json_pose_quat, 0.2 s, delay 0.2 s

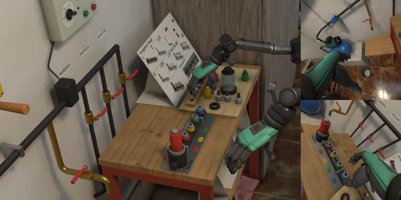R 517 -314 916, 3 1 -100, 98 18 3, 56, tips 15 11 124, 24 82 125, 6 82 125, -10 40 66, -22 39 59. L 428 305 1075, 0 0 -100, -99 -17 0, 96, tips 15 12 123, 21 -106 124, 4 -106 125, -13 -107 122, -28 -104 102. Base. Camera 594 1346 1970, 7 -84 -54, -99 -1 -11
{"right": {"position": [0.517, -0.314, 0.916], "rotation": [0.010, 0.639, 0.769, 0.014], "gripper": 0.056, "thumb": [0.015, 0.011, 0.124], "index": [0.024, 0.082, 0.125], "middle": [0.006, 0.082, 0.125], "ring": [-0.010, 0.040, 0.066], "little": [-0.022, 0.039, 0.059]}, "left": {"position": [0.428, 0.305, 1.075], "rotation": [0.001, 0.763, -0.646, -0.003], "gripper": 0.096, "thumb": [0.015, 0.012, 0.123], "index": [0.021, -0.106, 0.124], "middle": [0.004, -0.106, 0.125], "ring": [-0.013, -0.107, 0.122], "little": [-0.028, -0.104, 0.102]}, "base": [0.000, 0.000, 0.000]}

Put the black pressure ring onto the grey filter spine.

{"right": {"position": [0.472, -0.402, 0.880], "rotation": [0.006, 0.798, 0.603, 0.010]}}
